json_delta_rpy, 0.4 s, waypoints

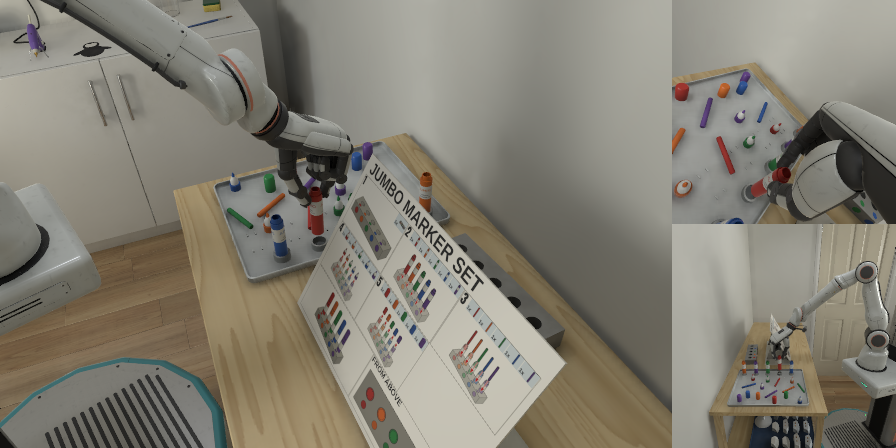R 556 -228 131, 0 -1 -100, 100 0 0, 7, tips 22 47 176, 22 87 178, 10 64 89, -14 61 80, -31 59 72. Base. Camera 130 -900 715, 44 63 -64, 79 -61 -6

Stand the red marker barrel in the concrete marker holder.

{"arm": {"position": {"x": 10.5, "y": -13.1, "z": 84.3}, "rotation": {"roll": 0.2, "pitch": 0.1, "yaw": -6.5}, "grip": 0.00, "thumb": {"thumb_x": 1.6, "thumb_y": 14.3, "thumb_z": -3.9}, "index": {"index_x": 2.2, "index_y": -14.4, "index_z": -4.1}, "middle": {"middle_x": -0.1, "middle_y": 0.0, "middle_z": -0.1}, "ring": {"ring_x": -0.2, "ring_y": 0.4, "ring_z": -0.3}, "little": {"little_x": 1.1, "little_y": -0.9, "little_z": 0.7}}}
